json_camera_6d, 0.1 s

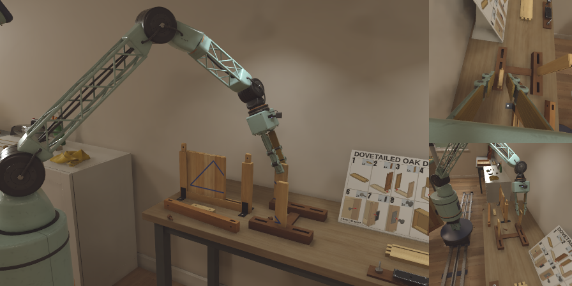R 277 97 1504, 37 93 1, -52 22 -83, 36. Base. Camera 673, 0 -97 -26
{"arm": {"position": [0.277, 0.097, 1.504], "rotation": [0.770, -0.300, -0.563, -0.519, 0.218, -0.826], "gripper": 0.036}, "base": [0.000, 0.000, 0.000]}

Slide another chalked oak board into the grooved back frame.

{"arm": {"position": [0.277, 0.098, 1.504], "rotation": [0.771, -0.299, -0.563, -0.519, 0.219, -0.826], "gripper": 0.000}, "base": [0.000, 0.000, 0.000]}
